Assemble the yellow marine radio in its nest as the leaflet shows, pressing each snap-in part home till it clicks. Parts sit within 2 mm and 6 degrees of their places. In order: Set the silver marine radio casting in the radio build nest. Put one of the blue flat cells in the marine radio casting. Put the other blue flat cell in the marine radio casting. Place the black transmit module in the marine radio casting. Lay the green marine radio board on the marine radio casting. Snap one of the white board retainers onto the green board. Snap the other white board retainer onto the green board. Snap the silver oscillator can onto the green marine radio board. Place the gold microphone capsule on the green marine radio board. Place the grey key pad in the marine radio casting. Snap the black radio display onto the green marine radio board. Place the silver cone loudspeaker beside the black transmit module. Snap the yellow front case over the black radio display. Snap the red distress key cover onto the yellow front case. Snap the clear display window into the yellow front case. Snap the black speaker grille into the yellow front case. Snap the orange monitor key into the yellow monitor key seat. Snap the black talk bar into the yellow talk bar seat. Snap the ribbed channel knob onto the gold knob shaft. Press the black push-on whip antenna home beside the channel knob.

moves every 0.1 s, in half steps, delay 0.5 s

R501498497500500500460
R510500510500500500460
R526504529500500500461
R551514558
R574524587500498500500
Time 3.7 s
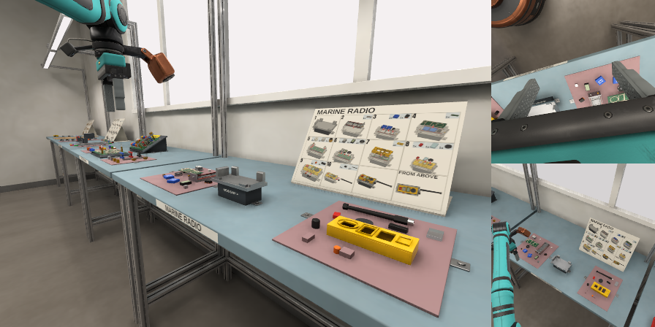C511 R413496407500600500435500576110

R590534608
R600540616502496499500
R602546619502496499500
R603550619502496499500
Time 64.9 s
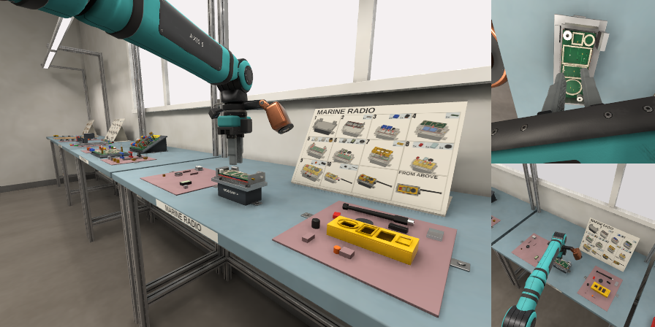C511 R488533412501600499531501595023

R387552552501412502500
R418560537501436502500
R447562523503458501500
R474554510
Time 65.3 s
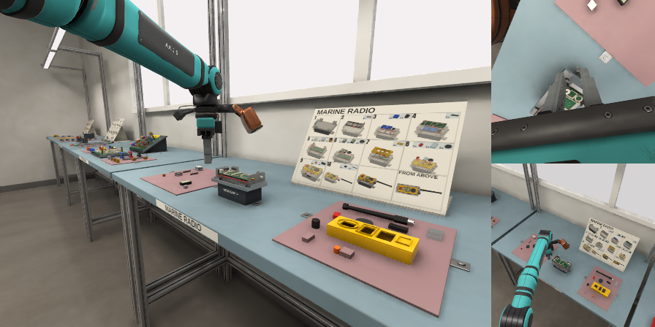C511 R466535423501600499476501597023

R488542502503490501500
R496524500
R499512498
R499504498
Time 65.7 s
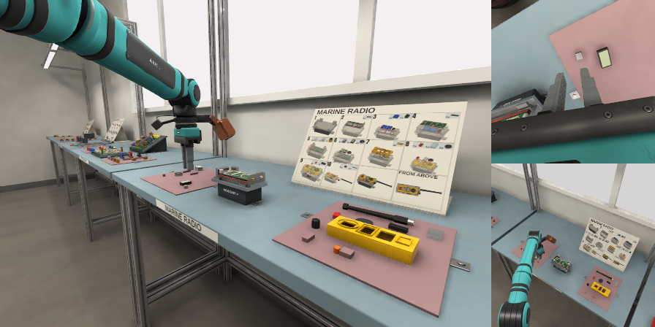C511 R452543430501600499440501580023

hold
hold
hold
R501516497
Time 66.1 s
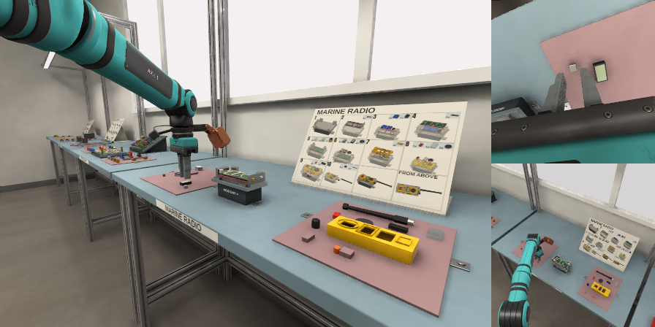C511 R450549431501600500437500577023

R502534499500498500500
R502542499
R502536499
R500522496
R500510496
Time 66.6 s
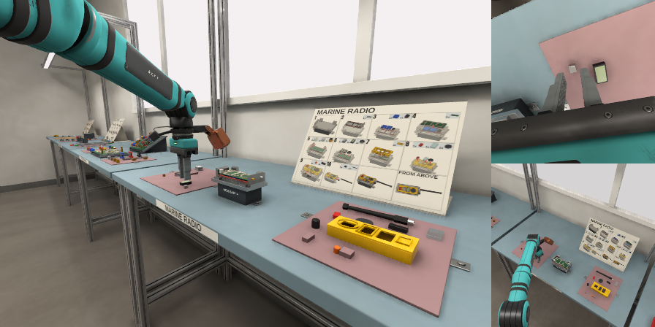C511 R450550431501600500437500577023

hold
hold
hold
R499498498500500500477
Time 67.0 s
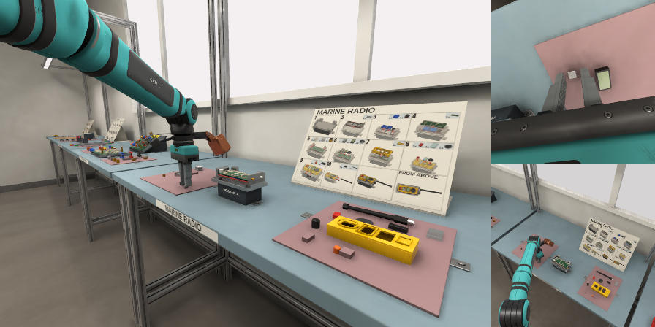C511 R451556431500600500436500577023

hold
hold
R501496497
R501492497
R503466496
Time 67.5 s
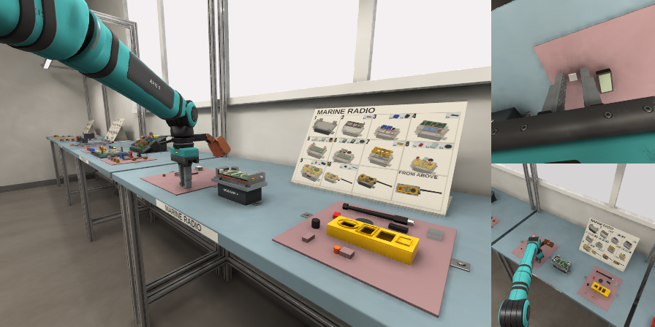C511 R451556431500600500436500577021

R509436495501498502500
R533400486500496500500
R563380474500494500500
R602384461500492500500
R630402450500492500500
